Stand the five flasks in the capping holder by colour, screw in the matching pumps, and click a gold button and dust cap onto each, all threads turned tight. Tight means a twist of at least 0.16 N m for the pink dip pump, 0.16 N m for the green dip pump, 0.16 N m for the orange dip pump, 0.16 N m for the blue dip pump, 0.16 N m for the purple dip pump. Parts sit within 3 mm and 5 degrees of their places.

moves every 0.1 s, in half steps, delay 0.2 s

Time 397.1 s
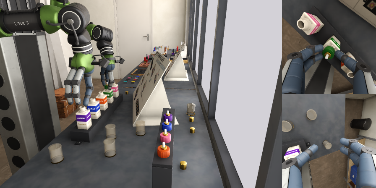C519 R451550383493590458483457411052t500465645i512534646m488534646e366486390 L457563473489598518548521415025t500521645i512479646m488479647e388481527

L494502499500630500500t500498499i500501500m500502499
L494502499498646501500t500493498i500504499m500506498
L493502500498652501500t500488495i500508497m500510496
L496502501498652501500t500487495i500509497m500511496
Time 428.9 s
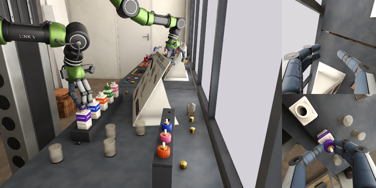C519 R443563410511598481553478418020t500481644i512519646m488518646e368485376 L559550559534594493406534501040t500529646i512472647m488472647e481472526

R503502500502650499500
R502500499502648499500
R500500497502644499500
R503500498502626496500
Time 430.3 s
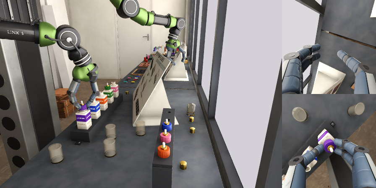C519 R444563410484598487424479439021t500481645i512519647m488518646e364482371 L559550559534594493406534501040t500529646i512472647m488472647e481472526

R497498500500460500500t500497500i500503500m500503500
R494498499500428500500t500496500i500504500m500504500
R493496500500392500500t500495500i500505500m500505500
R493496500500368500500t500496500
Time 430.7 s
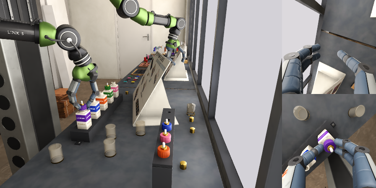C519 R444563410486598484433479429025t500479645i512521647m488521646e364482372 L559550559534594493406534501040t500529646i512472647m488472647e481472526

R494496502503354500500t500497500
R494498502503350500500
R494498502503348500500
R494498499501348502500
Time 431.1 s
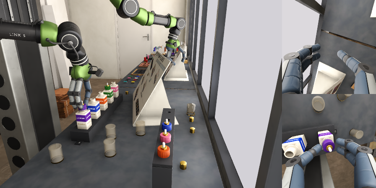C519 R443563410500598478498478402034t500474645i512525647m488525646e365483375 L559550559534594493406534501040t500529646i512472647m488472647e481472526

R495500496501350502500
R494500495500350503500
R495500494500350503500
R495500494498350501500
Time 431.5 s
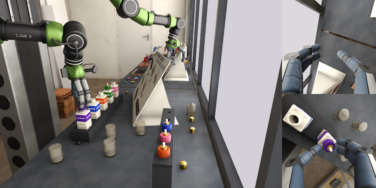C519 R443562410517598486574478436035t500474645i512526647m488525646e368485376 L559550559534594493406534501040t500529646i512472647m488472647e481472526

R498500494498350501500
R498500494498350501500
R499498496498350501500
R499500496498350501500
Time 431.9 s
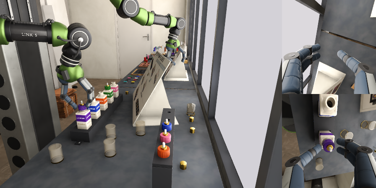C519 R443562409521598506594478527035t500474645i512526647m488525646e371486374 L559550559534594493406534501040t500529646i512472647m488472647e481472526

R501500494498348501500
R501500494498348501500
R502498496498348501500
R502498499499350498500
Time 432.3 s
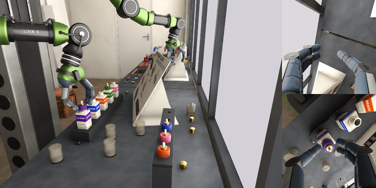C519 R443563409509598520540479589035t500474645i512526647m488525646e372486371 L559550559534594493406534501040t500529646i512472647m488472647e481472526

R502500499499350498500
R502500499499350498500
R502500499499348498500
R501500502499348498500
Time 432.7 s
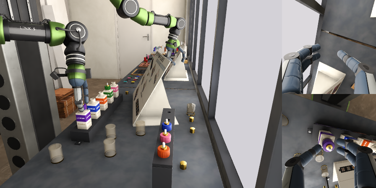C519 R444563409493598520467479592035t500474645i512526647m488525646e371485368 L559550559534594493406534501040t500529646i512472647m488472647e481472526

R500500503499350498500
R500502503500360497500t500504500i500494500m500495500
R501502502502380499500
R500504500500424497500t500504500i500494500
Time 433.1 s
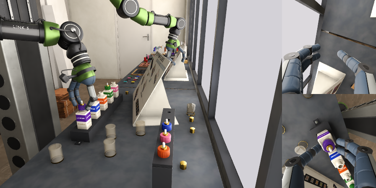C519 R444563409479598507408478533035t500474645i512526647m488525646e368483367 L559550559534594493406534501040t500529646i512472647m488472647e481472526

R499502498500486497500t500504500i500495500m500495500
R498502497502550499500t500504500m500496500
R496502495503602500500t500501500i500498499m500499500
R497502492500632500500t500504498i500496498m500498499
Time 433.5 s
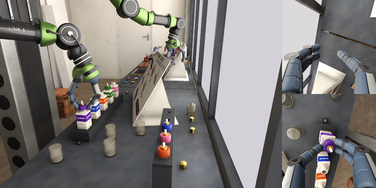C519 R444563409479598499402479498024t500479645i512519647m488519647e366482367 L559550559534594493406534501040t500529646i512472647m488472647e481472526

R495502494500646500500t500508497i500494497m500495498
R495500494499650498500t500511496i500492497m500493497
R496500495497652500500t500511496i500491497m500492497
R495500496497652500500t500512496m500491497
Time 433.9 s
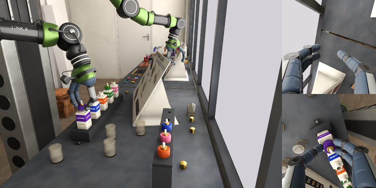C519 R443564409486598516433478571021t500480645i512517646m488518646e369484367 L559550559534594493406534501040t500529646i512472647m488472647e481472526

R493500497498652501500i500490497
R493500500500652500500
R493498500500652500500
R494498502498650501500
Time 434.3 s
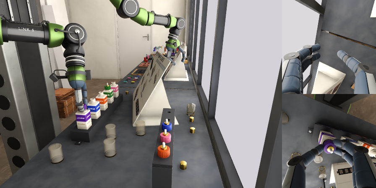C519 R443564409501598521502479598020t500481644i512517646m488518646e372485369 L559550559534594493406534501040t500529646i512472647m488472647e481472526

R494500502500650503500
R497500502501650502500
R497500502501652502500
R495500504501652502500
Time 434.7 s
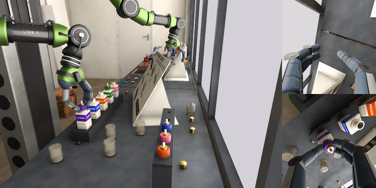C519 R443564409518598511583479552020t500481644i512517646m488518646e372486373 L559550559534594493406534501040t500529646i512472647m488472647e481472526

R497500502501652502500
R498500504500652500500
R500500503502652499500
R500500503502652499500
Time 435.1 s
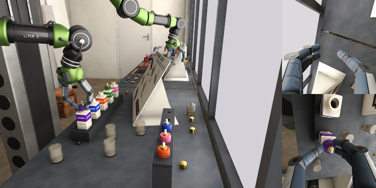C519 R443564410520598493593479470020t500481644i512517646m488518646e370486376 L559550559534594493406534501040t500529646i512472647m488472647e481472526

R501500502502652499500
R501500502502652499500
R503498500502652499500
R503498500502650499500
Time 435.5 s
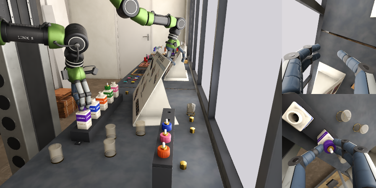C519 R443564410510598481545478414020t500481644i512517646m488518646e367485376 L559550559534594493406534501040t500529646i512472647m488472647e481472526

R502500499502648499500
R502500499502638499500
R502500499500618497500
R502498499500590497500
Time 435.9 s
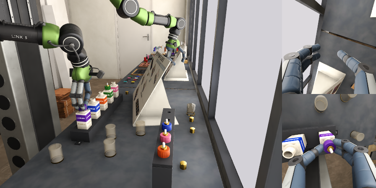C519 R444564410489598481454478414020t500481644i512517646m488518646e364483374 L559550559534594493406534501040t500529646i512472647m488472647e481472526

R499498498500554497500
hold
hold
hold
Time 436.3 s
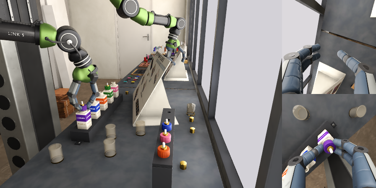C519 R444564410484598487424479438020t500481644i512517646m488518646e364482371 L559550559534594493406534501040t500529646i512472647m488472647e481472526

hold
R497500500500498500500t500510497i500492498m500492498
R497498500500492500500t500504499i500497499m500497499
R497498500500470500500t500499500i500501500m500501500
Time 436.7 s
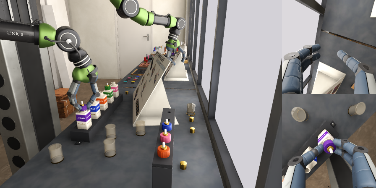C519 R444564410484598487424479439020t500481644i512517646m488518646e364482371 L559550559534594493406534501040t500529646i512472647m488472647e481472526

R496496501500442500500t500498500i500502500m500502500
R494494502500408500500t500497500i500503500m500503500
R494494502500380500500t500496500i500504500m500504500
R494496502500362500500
